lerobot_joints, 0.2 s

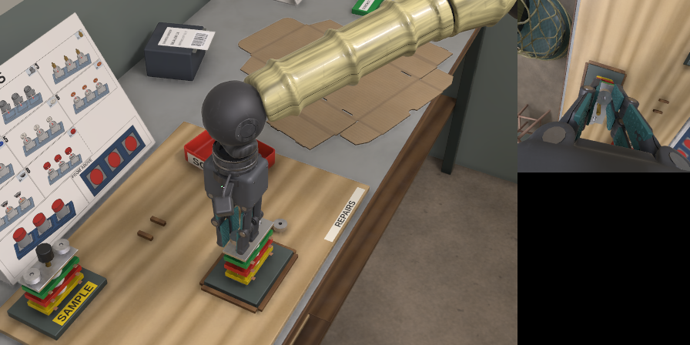R joints 125 19 70 103 -59 -77 -34, 644 88 941, 0 1 -100, 95 33 0, 21. Torso joints 435. Camera 46 577 1774, 55 -49 -68, -67 -74 -1
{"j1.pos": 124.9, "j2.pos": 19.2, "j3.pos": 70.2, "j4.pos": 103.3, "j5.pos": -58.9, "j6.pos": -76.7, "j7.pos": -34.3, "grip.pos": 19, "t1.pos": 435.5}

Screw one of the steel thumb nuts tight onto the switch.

{"j1.pos": 124.8, "j2.pos": 19.2, "j3.pos": 70.0, "j4.pos": 103.4, "j5.pos": -59.1, "j6.pos": -76.6, "j7.pos": -34.2, "grip.pos": 10, "t1.pos": 435.6}
